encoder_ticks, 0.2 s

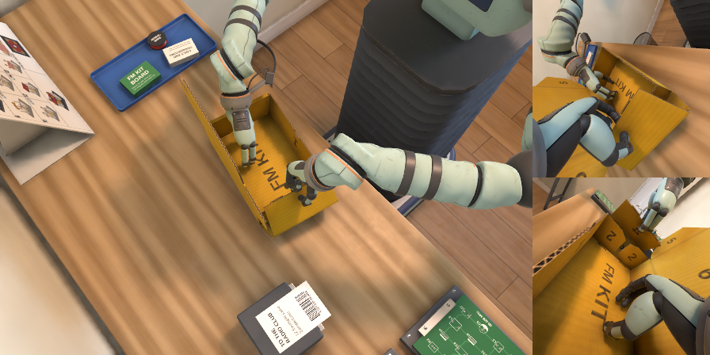R joints 44 29 -35 83 77 -67 -5, 546 -76 17, 10 6 -99, 52 85 10, 35, tips 13 15 104, 18 63 105, 3 63 105. L joints 68 41 -58 84 98 -75 -31, 562 99 101, 37 21 -90, 7 96 26, 0, tips 14 -30 90, 17 -43 92, 5 -38 53. Torso joints 286. Base. Camera 816 319 979, -25 -31 -92, -76 65 -1
2544,2377,1645,2987,2922,1282,1991,35,13,15,104,18,63,105,3,63,105,2825,2519,1388,3001,3168,1189,1697,0,14,-30,90,17,-43,92,5,-38,53,286,0,0,2048

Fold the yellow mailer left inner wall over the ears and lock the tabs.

2533,2370,1648,2969,2921,1307,1956,36,10,14,105,18,63,105,3,62,105,2854,2485,1349,3020,3088,1180,1795,0,16,-42,84,18,-32,84,5,-38,53,285,0,0,2048
